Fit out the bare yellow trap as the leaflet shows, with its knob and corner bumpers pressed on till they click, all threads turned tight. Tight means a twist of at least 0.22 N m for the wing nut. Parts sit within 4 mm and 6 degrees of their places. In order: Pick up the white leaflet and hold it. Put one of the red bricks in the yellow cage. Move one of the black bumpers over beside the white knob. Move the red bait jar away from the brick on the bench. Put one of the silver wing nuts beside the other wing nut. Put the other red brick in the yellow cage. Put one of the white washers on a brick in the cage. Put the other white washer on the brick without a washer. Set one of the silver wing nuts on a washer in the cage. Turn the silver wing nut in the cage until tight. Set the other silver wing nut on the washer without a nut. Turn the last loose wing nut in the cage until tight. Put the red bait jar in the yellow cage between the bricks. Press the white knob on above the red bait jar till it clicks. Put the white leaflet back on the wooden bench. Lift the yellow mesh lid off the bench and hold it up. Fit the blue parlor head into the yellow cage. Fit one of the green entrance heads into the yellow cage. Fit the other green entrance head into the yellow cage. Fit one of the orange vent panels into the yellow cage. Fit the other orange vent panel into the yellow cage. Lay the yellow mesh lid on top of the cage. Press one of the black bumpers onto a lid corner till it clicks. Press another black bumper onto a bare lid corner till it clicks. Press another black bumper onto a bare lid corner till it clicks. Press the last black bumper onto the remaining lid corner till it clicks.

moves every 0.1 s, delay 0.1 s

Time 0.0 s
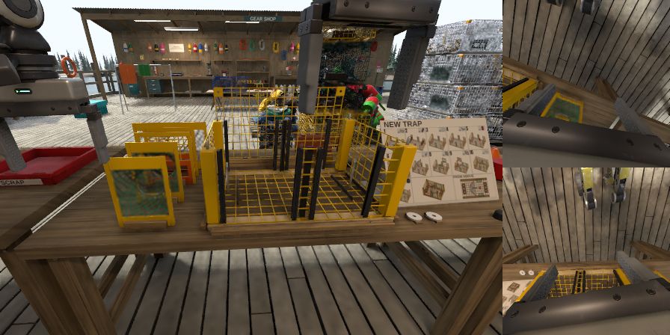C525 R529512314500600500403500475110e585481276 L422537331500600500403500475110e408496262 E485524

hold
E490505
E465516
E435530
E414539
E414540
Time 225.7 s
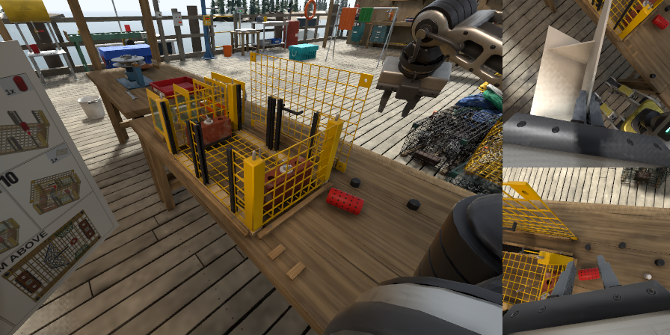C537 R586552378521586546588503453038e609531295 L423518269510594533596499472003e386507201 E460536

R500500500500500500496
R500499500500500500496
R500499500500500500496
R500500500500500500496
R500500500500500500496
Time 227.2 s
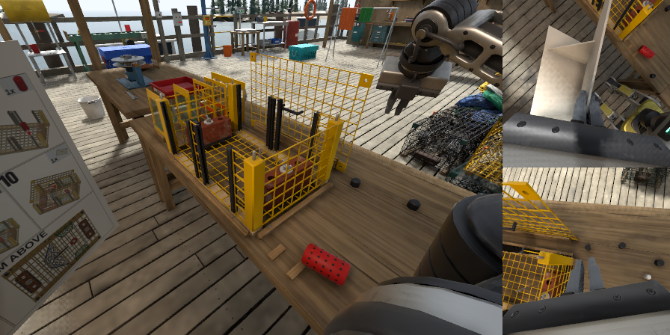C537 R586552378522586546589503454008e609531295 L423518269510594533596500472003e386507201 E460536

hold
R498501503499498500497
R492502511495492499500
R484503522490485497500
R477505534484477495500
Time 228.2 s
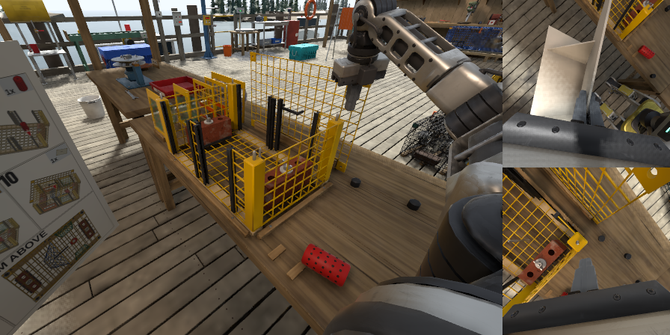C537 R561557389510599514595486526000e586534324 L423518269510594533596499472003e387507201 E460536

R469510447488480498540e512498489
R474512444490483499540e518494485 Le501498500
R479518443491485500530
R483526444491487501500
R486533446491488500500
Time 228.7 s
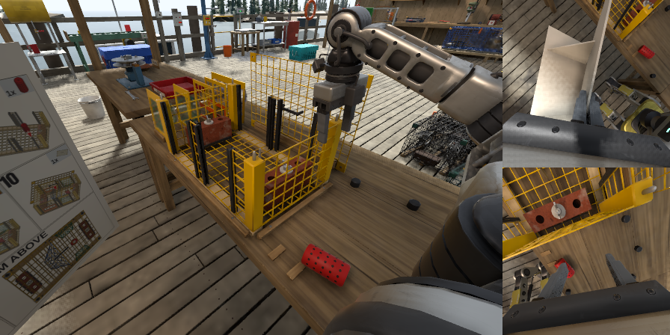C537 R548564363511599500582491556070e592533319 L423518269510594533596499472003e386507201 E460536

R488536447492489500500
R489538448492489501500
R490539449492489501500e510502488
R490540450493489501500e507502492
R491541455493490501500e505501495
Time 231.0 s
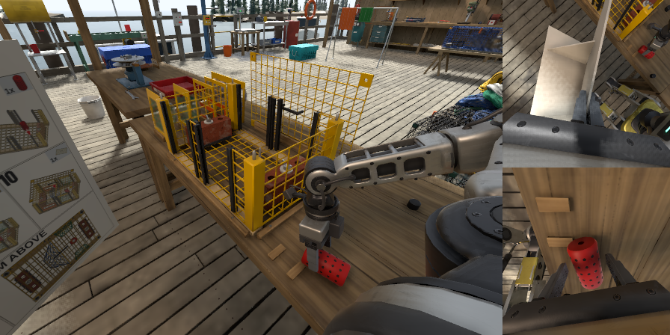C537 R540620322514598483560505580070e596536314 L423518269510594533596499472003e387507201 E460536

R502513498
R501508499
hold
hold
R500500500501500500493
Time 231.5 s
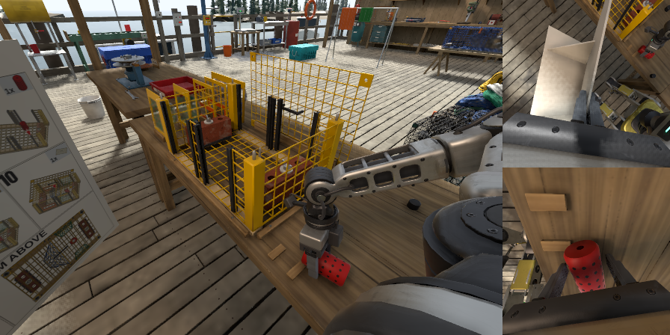C537 R541625322514598483560505580070e595537316 L423518269510594533596499472003e387507201 E460536

hold
R501500499500500500500
R501499500500500500493
R500500500
R500500500500500500493
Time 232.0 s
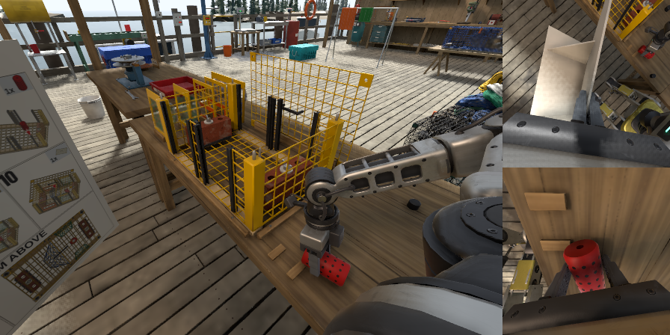C537 R541625322514598484560505580056e595537315 L423518269510594533596500472003e387507201 E460536

hold
R500500500500500500493
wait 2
R500500500499500500504
hold
R500500500500500500500
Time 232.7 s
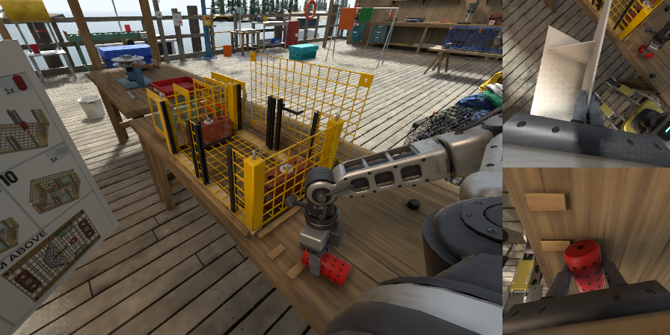C537 R541625322514598484560505580052e595537315 L423518269510594533596500472003e387507201 E460536

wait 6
R500500499
hold
hold
hold
R501487500
R502473500500500501500
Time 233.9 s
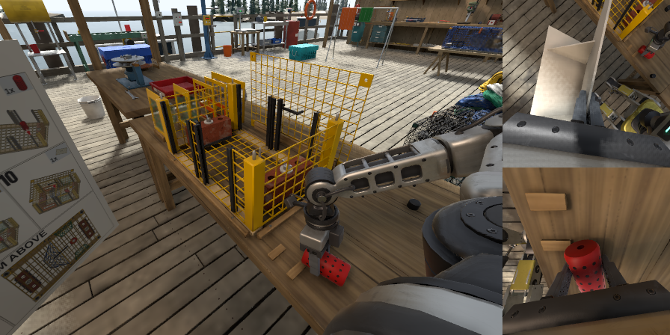C537 R541625322513598484560505580052e595537315 L423518269510594533596499472003e387507201 E460536

R505467505503498507500
R511470511507496515500e529484457
R517481517510495523500
R520492520512494528500
R522496522513493529500
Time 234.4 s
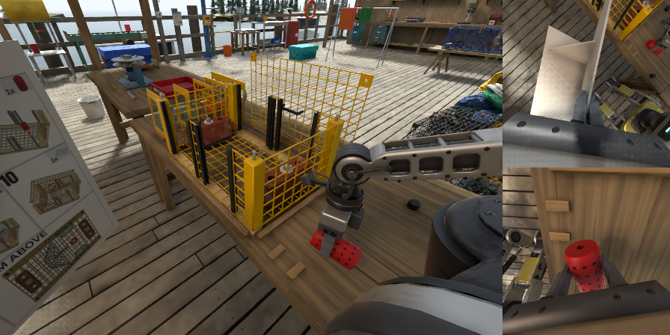C537 R547611327488599495553511584052e610528290 L423518269510594533596500472003e386507201 E460536

R523495523514493529500e514508446
R524495522515493528500e510528451
R523495521515493529500e505541459
R523494521514493529500e499549473
R523492521514493530500e494552486
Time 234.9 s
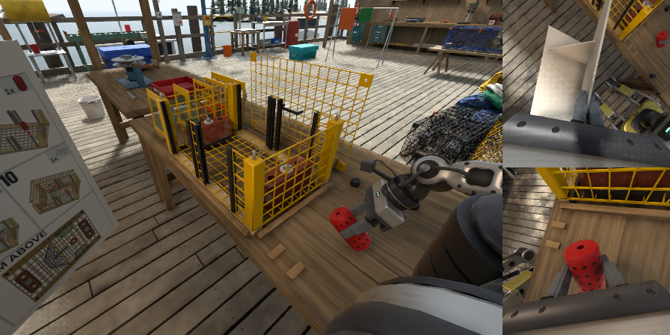C537 R558609338442581513538512592052e615537269 L423518269510594533596499472003e386507201 E460536

R523491520515492530500e489553499
R524491520515492530500
R523495518513494527500
R520500515511495522500e482535529
R512508509507497513500
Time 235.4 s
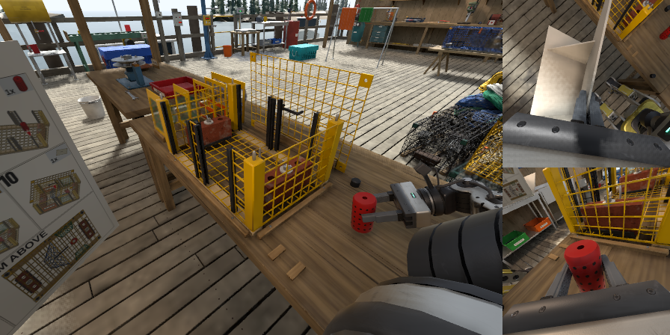C537 R571606348408534518520504598052e609563271 L423518269510594533596500472003e386507201 E460536

R505515504503499505500
R502518501501500501500
R501518501
R500512500
R500505500500500500522
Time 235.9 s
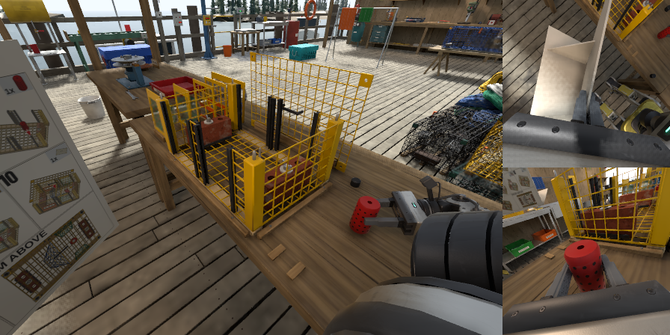C537 R574614351404521517517500598052e603573280 L423518269510594533596500472003e386507201 E460536

hold
hold
hold
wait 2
R505489499
R509477498500500499500
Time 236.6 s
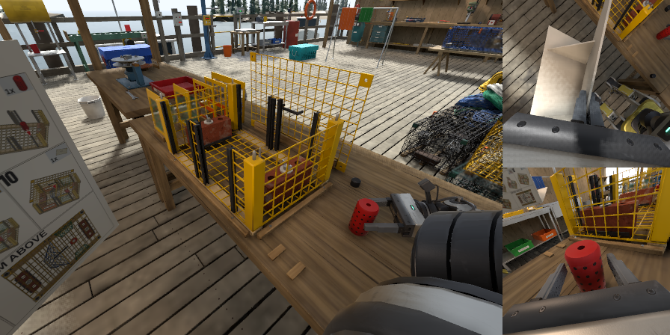C537 R574614351404520517517499598074e602573280 L423518269510594533596500472003e387507201 E460536

R512467497500499496500
R512464498500497490500
R505474499500493477500
R497488499500490465500
R495494500500488458500e511457503
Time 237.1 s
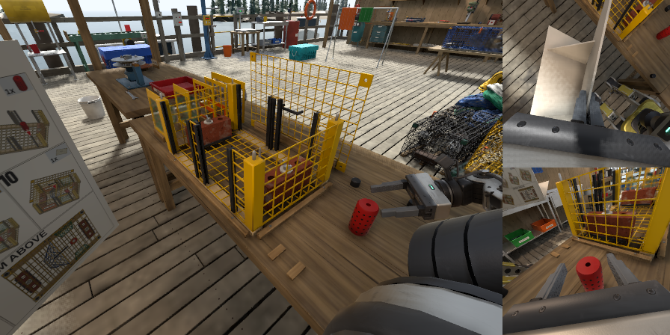C537 R579599350408538512512497599074e610559276 L423518269510594533596500472003e386507201 E460536

R496495501500488457500
R497495502500489460500
R498495501500490465500
R500495501500492473500
R500496501500495481500
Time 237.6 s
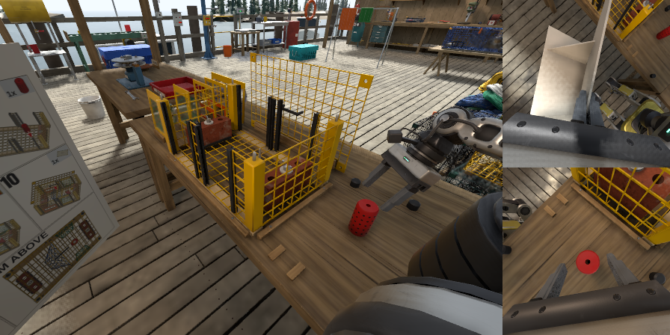C537 R577596350462593497486497599074e613537282 L423518269510594533596500472003e386507201 E460536

R500498500500498491500
hold
R501500500500500500500
hold
hold
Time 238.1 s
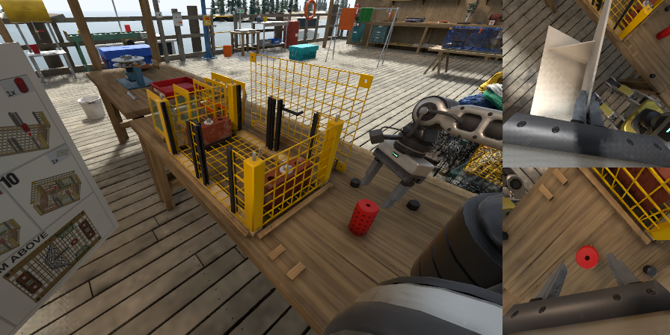C537 R577596350474597496483499599074e612536284 L423518269510594533596500472003e386507201 E460536

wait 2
R500509500e500503500
R500520500e499505502
R500528500499499500500e498504506
R499530500e498501507
R499528500e498501506
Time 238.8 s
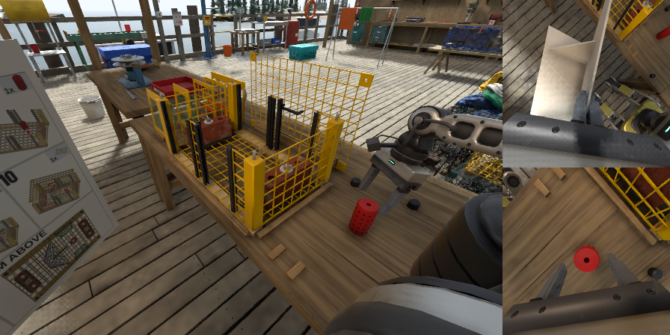C537 R577603350474597495482500598074e612536285 L423518269510594533596500472003e387507201 E460536

R499523500e498502506
R497519500e498501506
R497515499e498503505
R499508499
R500503500
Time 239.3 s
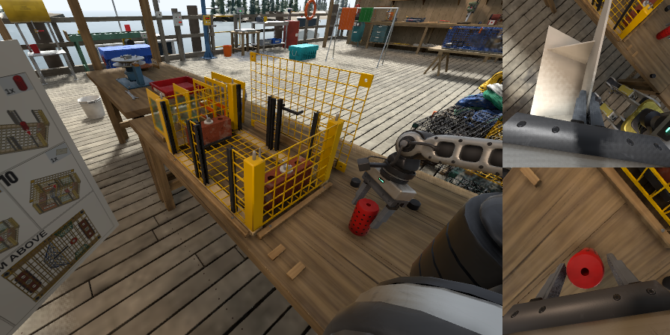C537 R576615350474597495482500598074e611538288 L423518269510594533596500472003e386507201 E460536

hold
R500500500500500500493
hold
hold
R500499500500500500493
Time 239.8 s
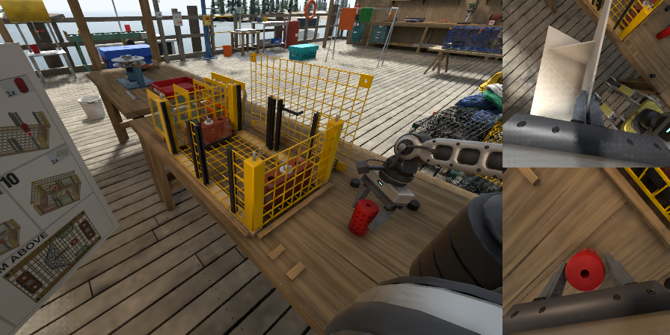C537 R576616350474597495482500598067e611538289 L423518269510594533596499472003e386507201 E460536

hold
R500500500500500500493
hold
R500500500500500500493
R500500500
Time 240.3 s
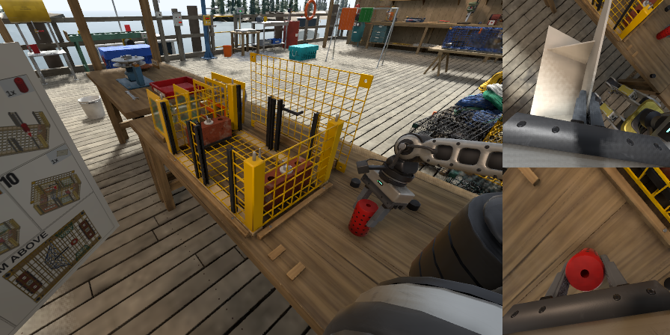C537 R576616350474597495482500598052e611538288 L423518269510594533596499472003e386507201 E460536

R500500500500500500493
R500500500500500500504
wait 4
R500487500
R499473501500501500500
R496460504501503499500
R491452508503506498500e502497495
